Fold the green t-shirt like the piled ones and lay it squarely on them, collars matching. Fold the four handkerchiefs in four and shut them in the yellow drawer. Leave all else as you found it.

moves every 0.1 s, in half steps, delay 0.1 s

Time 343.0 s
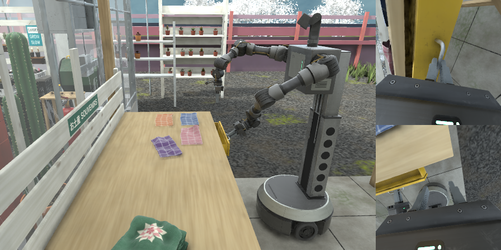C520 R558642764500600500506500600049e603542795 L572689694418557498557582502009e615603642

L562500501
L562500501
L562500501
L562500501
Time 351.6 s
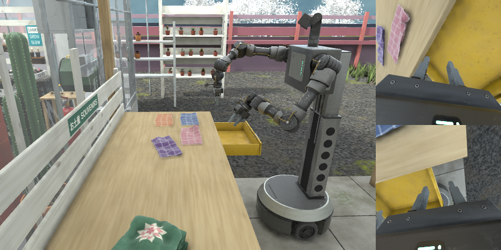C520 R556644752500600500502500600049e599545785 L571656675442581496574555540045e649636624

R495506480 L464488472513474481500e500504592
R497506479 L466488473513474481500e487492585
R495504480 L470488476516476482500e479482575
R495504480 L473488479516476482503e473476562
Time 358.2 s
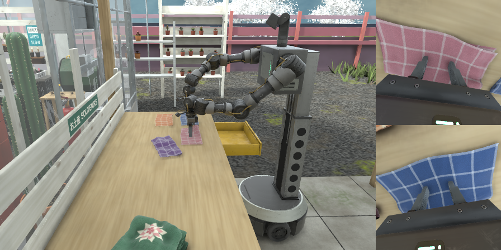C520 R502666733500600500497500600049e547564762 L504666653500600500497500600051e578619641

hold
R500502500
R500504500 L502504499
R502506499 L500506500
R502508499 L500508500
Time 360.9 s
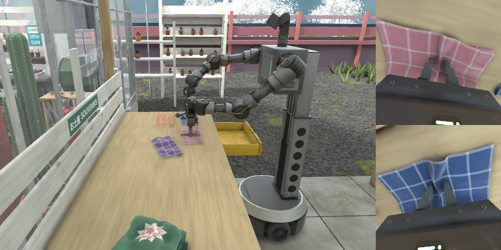C520 R502667733499600500497500600023e547565762 L504667653500600500497500600023e578619640

R500508500500500500497 L502508499499500498497
hold
R500508500500500500495 L500508500500500500495
hold
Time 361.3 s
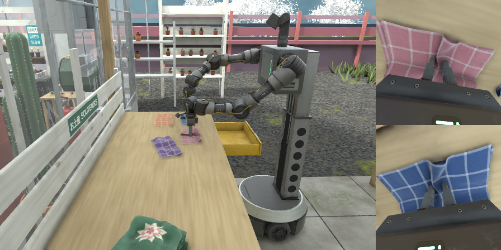C520 R502667733499600500497500600016e547565762 L504667653500600500497500600016e578619640

R500508500499500498497 L499510498501500497497
hold
R500508500502500499493 L500508500500500500493
R500508500502500499493 L500508500500500500493
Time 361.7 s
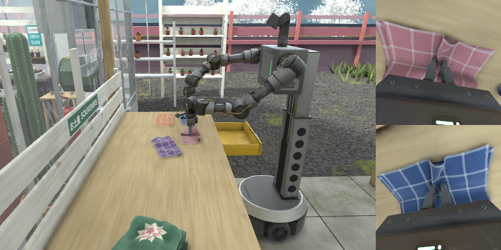C520 R502667733500600500497500600008e547565762 L504667653500600500497500600008e578619640

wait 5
L502510499
hold
hold
hold
L499508498
hold
hold
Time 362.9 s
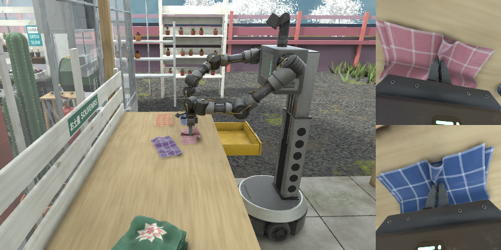C520 R502667733499600500497500600005e547565761 L504667653500600500497500600004e578619640

L502510499
hold
hold
L499508498
hold
hold
L502510499
hold
hold
L499508498
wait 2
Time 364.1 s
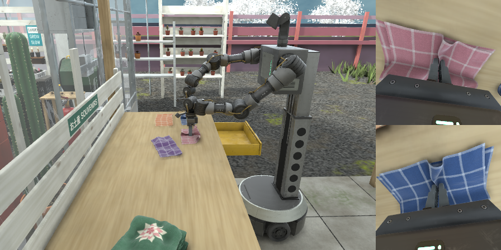C520 R502667733500600500497500600005e547565761 L504667653500600500497500600004e578619640

L502510499
hold
hold
L499508498
hold
hold
L502510499
hold
hold
L499508498
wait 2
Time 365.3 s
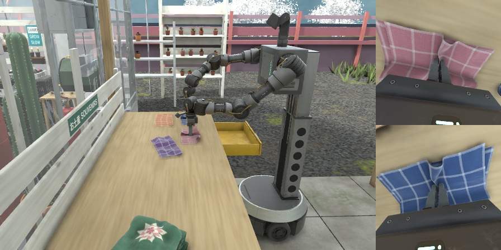C520 R502667733500600500497500600005e547565761 L504667653500600500497500600004e578619640

L502510499
hold
hold
L499508498
hold
hold
L502510499
hold
hold
L499508498
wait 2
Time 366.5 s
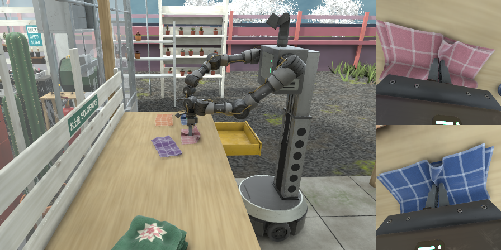C520 R502667733500600500497500600005e547565761 L504667653500600500497500600004e578619640

L502510499
hold
hold
L499508498
hold
hold
L502510499
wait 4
R499510498 L501512497
hold
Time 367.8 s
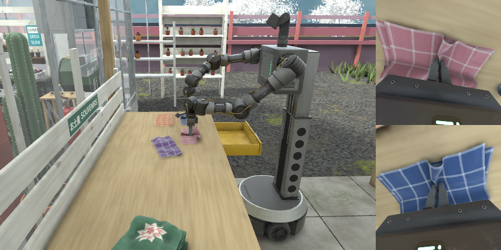C520 R502667733500600500497500600005e547565761 L504667653499600500497500600004e578619640

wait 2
R500508500 L500510500
R500504500 L500506500
R499500498 L502502499
R499494498 L502496499
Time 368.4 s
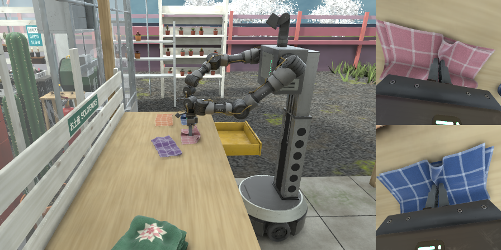C520 R502667733500600500497500600004e547564762 L504667653500600500497500600004e578619640

R500488500 L502490499500500500495
R501482502500500500495 L500482500
R501480502 L500480500
R500482500 L500480500
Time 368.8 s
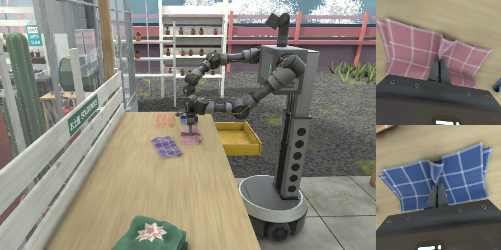C520 R502664733500600500497500600002e547562763 L504664653500600500497500600003e578619641

R500484500 L500484500
R500490500
L500496500
hold
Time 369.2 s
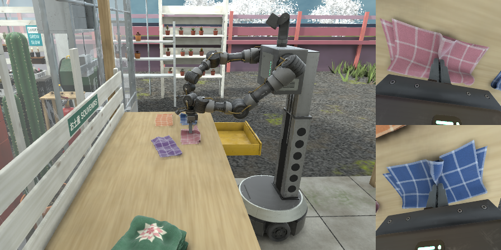C520 R502662733500600500497500600002e547560763 L504662653500600500497500600002e578618642

hold
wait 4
R502506499 L501506502
R502512499499500503500 L501512502
R502516499 L500516500
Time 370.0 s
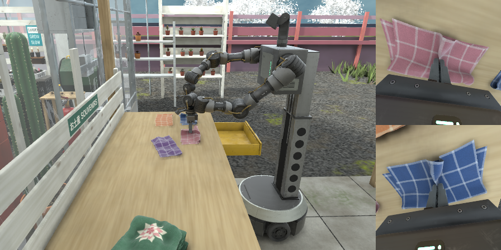C520 R502663733500600500497500600002e547561763 L504663653500600500497500600002e578618642

R500516500 L500516500
R498516501 L500516500
R500514500 L500514500
L499508498
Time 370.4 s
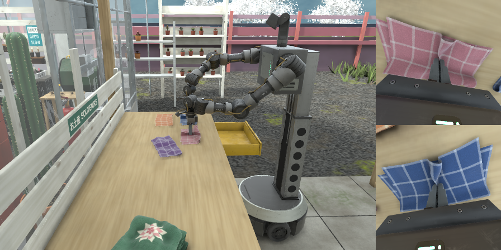C520 R502666733499600500497500600002e547564763 L504666653500600500497500600002e578619641

hold
hold
hold
R500502500
R500504500 L500502500
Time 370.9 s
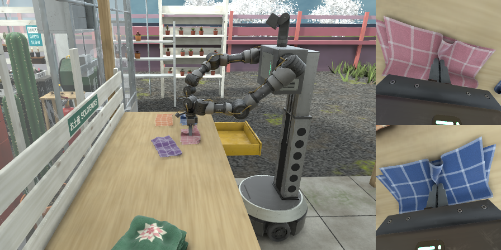C520 R502666733499600500497500600002e547564763 L504667653500600500497500600002e578619640

R500506500 L500504500
L500506500
R500504500500500500512 L500504500500500500512
hold
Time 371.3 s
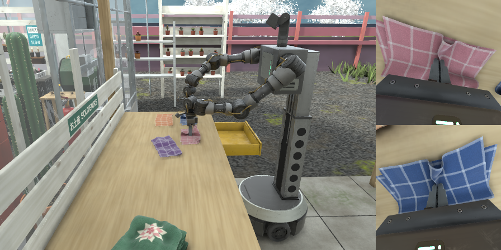C520 R502667733499600500497500600002e547564763 L504667653500600500497500600003e578619640

hold
L500502500
R500502500500500500510 L500502500500500500510
hold
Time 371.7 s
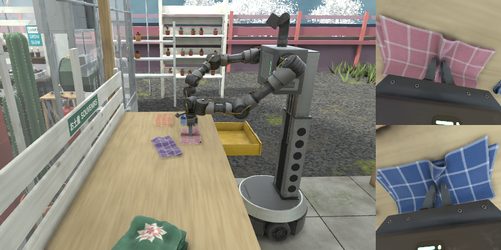C520 R503667733499600500497500600023e547564763 L504667653500600500497500600024e578619640

hold
R500504500 L502504499
R500504500500500500510 L502504499500500500510
L500504500
hold
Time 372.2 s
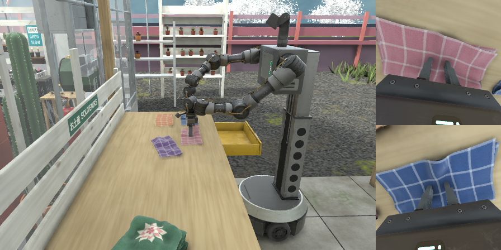C520 R503667733499600500497500600033e547564763 L504667653499600500497500600033e578619640

hold
R498504501499500498511 L500504500500500500511
hold
hold
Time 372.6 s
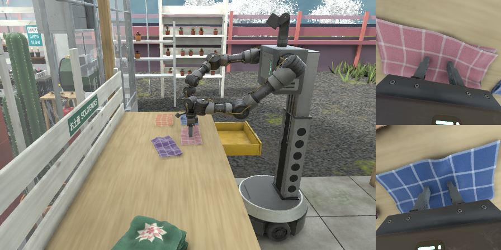C520 R502667733499600500497500600044e547565762 L504667653499600500497500600044e578619640

R501506502
R501504502500500500508 L500504500500500500508
hold
hold
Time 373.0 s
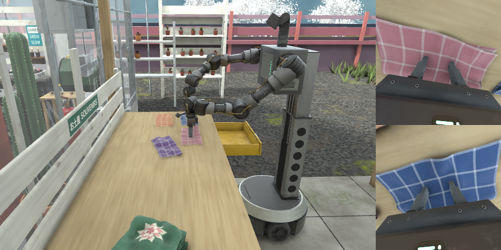C520 R503667733499600500497500600051e547565762 L504667653499600500497500600052e578619640

L500506500
R500506500500500500504 L500506500500500500504
L500504500
hold
R498504501
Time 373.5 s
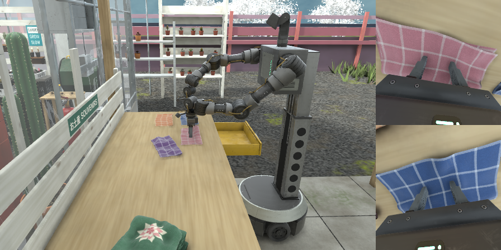C520 R502667733499600500497500600055e547565762 L504667653499600500497500600055e578619640

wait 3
R501496502 L500498500
R503488501500500500504 L502488499499500498504
R507478501 L506476499
R513470501499500498509 L513468499500502500509
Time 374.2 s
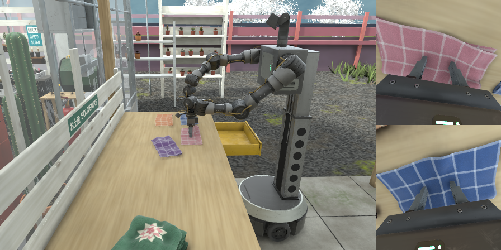C520 R503666733499600500497500600055e547563764 L504666653500600500497500600056e578619641

R523472503 L523472498
R530478504500500500506 L530480500502500499506
R535490504 L535490500
R536496506500500500506 L536496497499500498506
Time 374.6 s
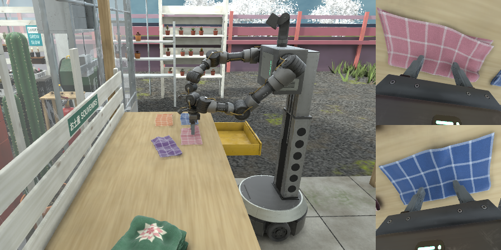C520 R508661734499600500497500600070e547558770 L509661653500600501497499600070e583623645

R536504506 L536504497
R535510504502500499504 L534512498500500500504
R528520503 L526522499500500500500
R518528501499500498500 L517528499
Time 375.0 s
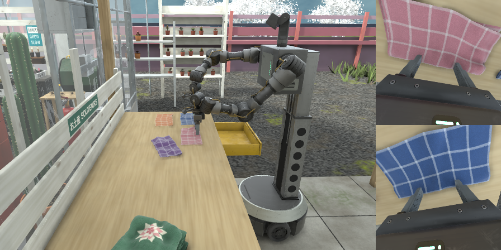C520 R515662735499600500497500600080e547559774 L516662652500600500497500600080e589627647

R507528501 L508528499
R503522501 L504522500
R502512499 L502512499
R502504499
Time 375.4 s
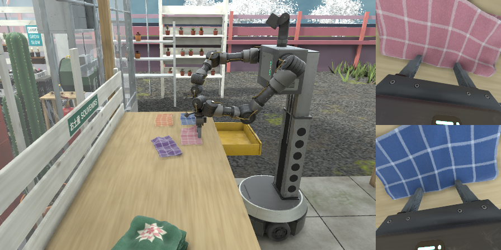C520 R516667735500600500497500600080e548562775 L518667652500600500497500600080e590629646

L500500500
hold
hold
hold
hold
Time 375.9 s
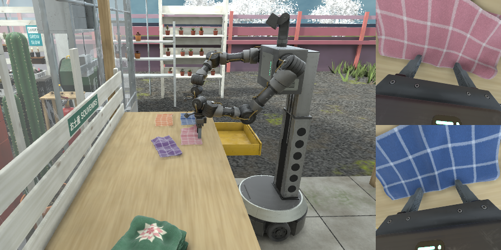C520 R516667735500600500497500600080e548562774 L518667652500600500497500600080e590629646

R500502500 L500502500
R500506500 L500504500
L500506500
R500508500 L500508500
hold
R500508500500500500492 L500506500500500500492
hold
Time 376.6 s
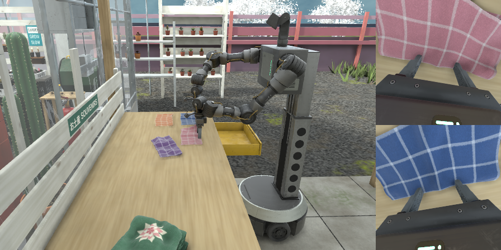C520 R516667735500600500497500600080e548562774 L518667652500600500497500600080e590629646

R500506500
R501506502499500498497
L500508500499500498497
hold
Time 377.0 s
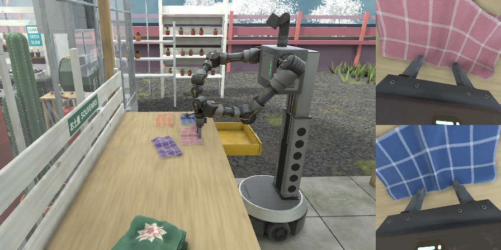C520 R516667735500600500497500600069e548562775 L518667652499600500497500600070e590629646

R500508500 L500506500
hold
R500506500500500500495 L500506500500500500494
hold
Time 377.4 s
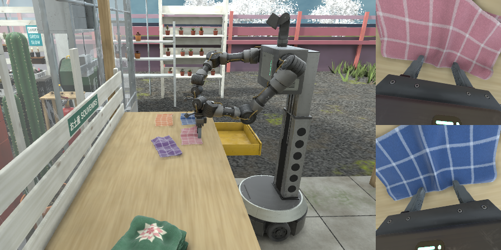C520 R516667735500600500497500600065e548562774 L518667652500600500497500600065e590629646

R500508500499500498497
hold
R500506500
L500508500
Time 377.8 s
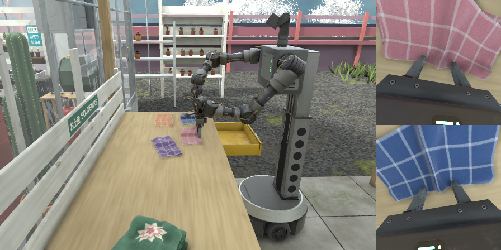C520 R516667735500600500497500600062e548562774 L518667652499600500497500600064e590629646

R500508500500500500494 L500508500501500497492
hold
R500506500500500500497 L500506500
R500506500499500498490
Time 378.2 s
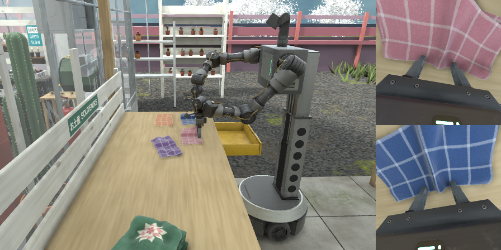C520 R516667735499600500497500600054e548562774 L518667652500600500497500600058e590629646

R501508502
R501508502500500500509
hold
L500508500
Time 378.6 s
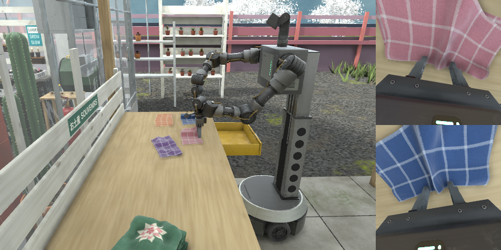C520 R516667735499600500497500600047e548562775 L518667652500600500497500600057e590629646

R501506502501500497500
hold
R500508500499500498493 L500506500500500500492
hold
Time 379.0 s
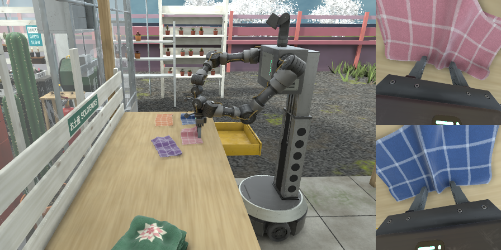C520 R516667735500600500497500600056e548562774 L518667652500600500497500600057e590629646

R501508502500500500493
R500506500500500500497 L502506499501500497497
hold
R500508500 L500508500
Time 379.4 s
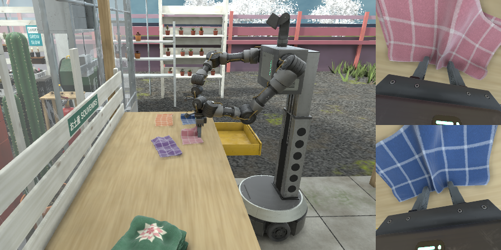C520 R516667735499600500497500600046e548562775 L518667652500600500497500600046e590629646

R500508500501500497494 L500508500500500500494
R500506500
R500506500500500500497 L500506500
R500508500500500500490
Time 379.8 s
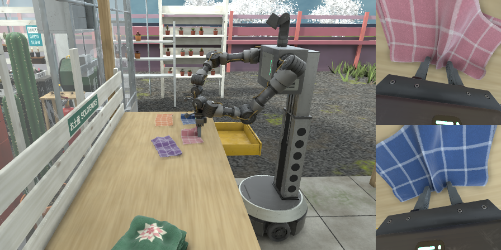C520 R516667735500600500497500600038e548562774 L518667652499600500497500600041e590629646

R501508502500500500494 L500508500499500498492
hold
R501506502 L502506499
hold
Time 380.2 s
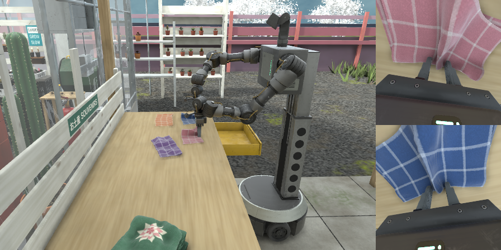C520 R516667735499600500497500600032e548562775 L518667652500600500497500600033e590629646

R501508502 L500508500502500499497
L500506500500500500509
L500506500499500498500
hold
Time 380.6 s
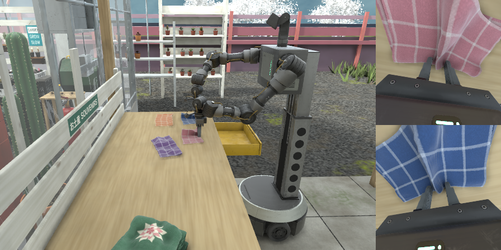C520 R516667735499600500497500600032e548562775 L518667652499600500497500600032e590629646

L500508500
R501506502
L500506500
R501508502
R501508502501500497492 L500506500500500500492
hold
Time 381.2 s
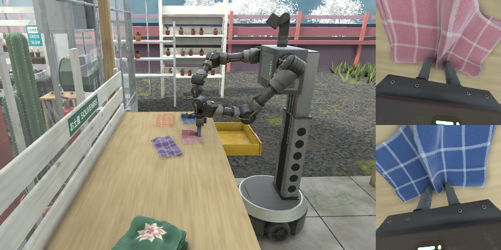C520 R516667735499600500497500600032e548562775 L518667652500600500497500600032e590629646

hold
L500508500499500498504
R499508503 L500508500499500498497
hold
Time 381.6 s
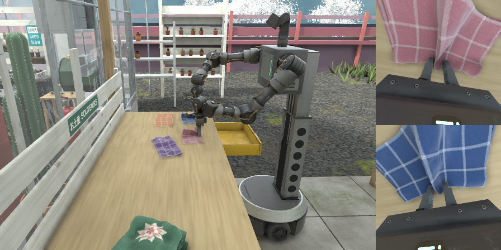C520 R516667735500600500497500600025e548562774 L518667652500600500497500600026e590629646

L500506500
hold
R501506502500500500490 L499506498500500500494
hold
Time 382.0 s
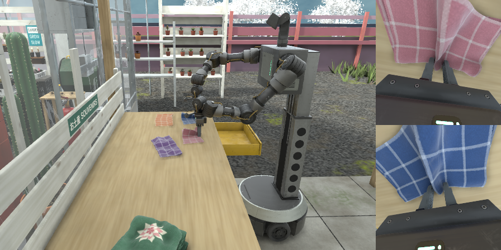C520 R517667735500600499497501600025e548562775 L518667652500600500497500600017e590629646

R501508502 L502508499
hold
R499508503502500499497 L500506500501500497497
hold
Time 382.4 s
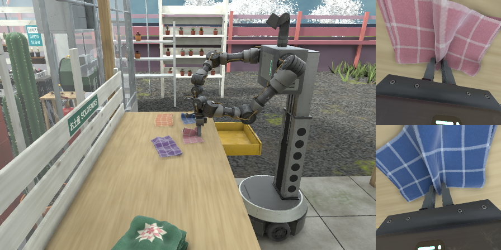C520 R517667735499600499497501600013e548562775 L518667652500600500497500600015e590629646

R499506503 L500508500
hold
hold
L500506500
R499508503
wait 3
R499502503501500497500 L499500498
R499496503501500497519 L500494500498500501517
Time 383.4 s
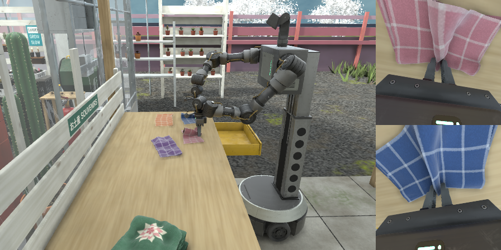C520 R517667735500600500497500600013e548562775 L518667652500600500497500600015e590629646

R498490501 L500488500
R500484500500500500532 L500484500500500500536
R499482498 L499484498
R496486500500500500511 L496488500500500500525
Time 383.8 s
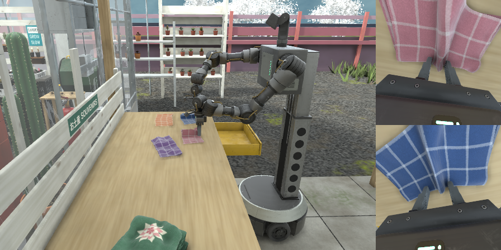C520 R516665735501600500497500600050e548561775 L518664652500600500497500600047e590628647

R489492500 L489492500
R480496500 L482496499
R471498500 L475498498
R465500500 L468500497
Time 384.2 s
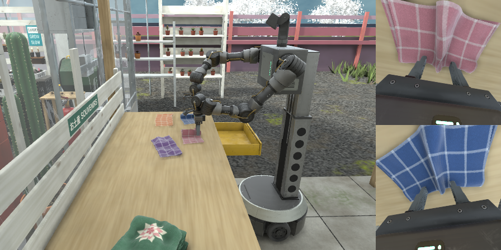C520 R512663735501600500497500600057e547560773 L514663652500600500497500600057e587626646

R463504501 L465502496
R463508501 L466508498
R470512500 L471510500
R476512500 L478510499
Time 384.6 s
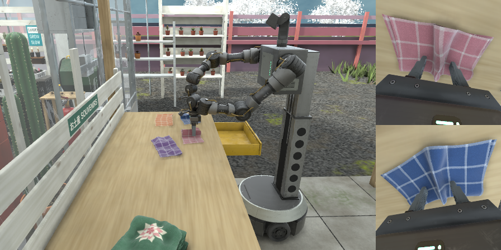C520 R505665735501600500497500600057e547562767 L507665652500600500497500600057e581621642

R485510500 L487510499
R493510499 L493510499
hold
L500502500
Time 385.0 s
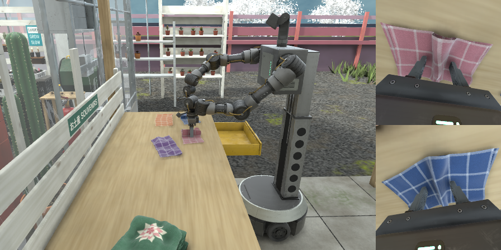C520 R503667735501600500497500600057e547565764 L505667651500600500497500600057e579620641

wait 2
R498498501500500500489 L500498500500500500489
R498496501500500500477 L500496500500500500477
R500496500
L500498500
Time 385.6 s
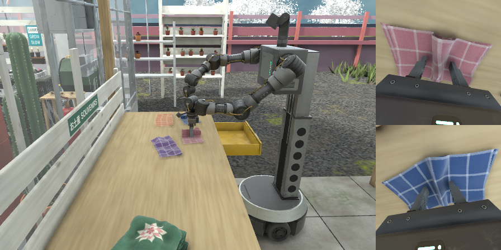C520 R503666735501600500497500600036e547564764 L505666651500600500497500600042e579620641

hold
R500500500500500500489 L500500500500500500490
hold
L500500500500500500497
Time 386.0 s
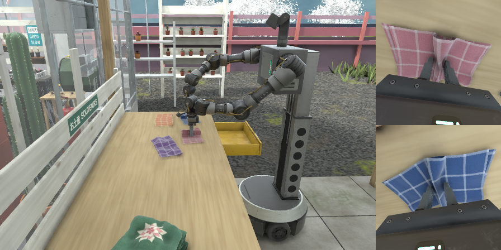C520 R503666735501600500497500600023e547564764 L505666651500600500497500600024e579620641

hold
R500500500500500500490 L500500500500500500492
hold
hold
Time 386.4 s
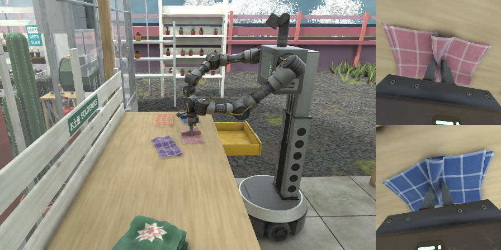C520 R503666735501600500497500600013e547564764 L505666651500600500497500600013e579620641

hold
R503500501500500500494 L500498500500500500493
R503500501500500500494 L500498500500500500493
R500498500500500500495 L500500500500500500495
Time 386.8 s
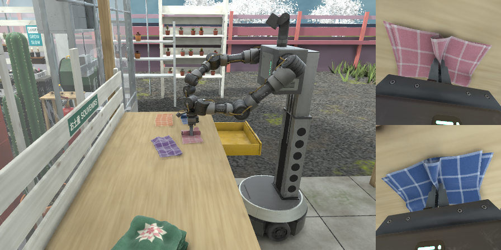C520 R503666735501600500497500600004e547564764 L505666651500600500497500600003e579620641

hold
hold
hold
hold
